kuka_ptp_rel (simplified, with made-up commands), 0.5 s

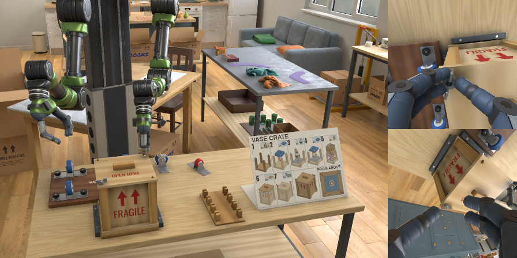R joints 38 15 116 5 -98 -137, 507 -458 365, 31 38 -87, -38 89 26, 30, tips 0 -24 145, 12 23 146, -12 23 147. L joints -40 26 81 -6 -68 -171, 547 -163 248, -2 0 -100, 85 -52 -2, 6, tips 0 11 145, 12 -11 146, -12 -15 146. Torso joints 830. Base. Camera 1796 -828 952, -74 54 -40, 58 82 2

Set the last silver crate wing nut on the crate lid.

R: PTP_REL {A1 -0.01, A2 0.04, A3 -0.09, A4 -0.01, A5 0.02, A6 0.00}
R: GRIP(30.3)
L: PTP_REL {A1 0.04, A2 0.02, A3 -0.44, A4 0.02, A5 0.40, A6 0.00}
L: GRIP(0.0)
